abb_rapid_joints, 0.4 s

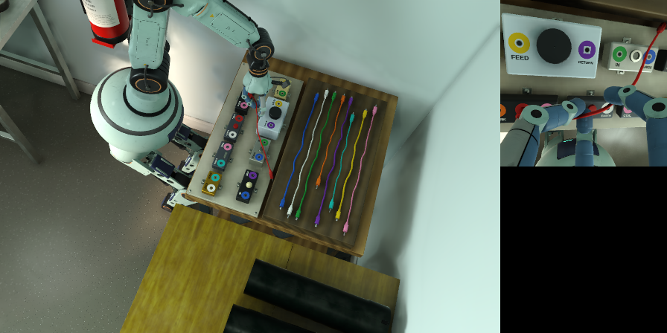R joints -17 -8 130 -20 46 145, 313 46 922, 11 -17 -98, -41 -90 11, 15, tips 0 -7 146, 29 17 147, -5 4 143. Torso joints 158. Base. Camera 456 -778 2196, -7 43 -90, 95 31 8
MoveAbsJ [-17.2,-8.0,130.2,-20.4,45.7,145.1], vmax, fine, tool0;
g_MoveTo 15.0;
Set_thumb [0.0,-6.7,145.7];
Set_index [29.1,16.7,146.9];
Set_middle [-4.7,4.0,143.2];
Set_torso [158.3];
Set_base [0.0,0.0,0.0];

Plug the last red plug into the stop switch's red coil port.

MoveAbsJ [-5.3,-6.4,126.5,-25.9,43.2,143.6], vmax, fine, tool0;
g_MoveTo 0.0;
Set_thumb [0.0,-3.4,143.9];
Set_index [29.4,17.0,147.0];
Set_middle [0.2,-0.4,139.8];
Set_base [-0.1,0.0,0.0];
